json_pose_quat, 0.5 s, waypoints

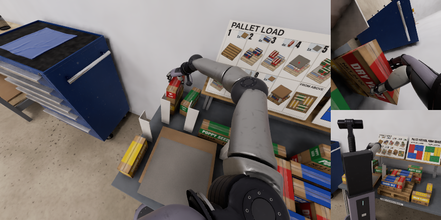R 649 -322 207, 18 -18 -97, 71 70 0, 72, tips 12 -4 105, 17 79 107, 3 83 106, -10 83 102. Base. Head -23 53. Camera 120 -31 729, 56 -23 -80, -39 -92 0
{"arm": {"position": [0.649, -0.322, 0.207], "rotation": [0.117, 0.383, 0.915, -0.050], "gripper": 0.072, "thumb": [0.012, -0.004, 0.105], "index": [0.017, 0.079, 0.107], "middle": [0.003, 0.083, 0.106], "ring": [-0.010, 0.083, 0.102]}, "base": [0.000, 0.000, 0.000], "head": [-0.401, 0.921]}

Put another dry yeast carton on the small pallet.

{"arm": {"position": [0.649, -0.324, 0.204], "rotation": [0.121, 0.379, 0.916, -0.049], "gripper": 0.048, "thumb": [0.013, 0.007, 0.105], "index": [0.018, 0.070, 0.105], "middle": [0.003, 0.071, 0.105], "ring": [-0.010, 0.071, 0.102]}}
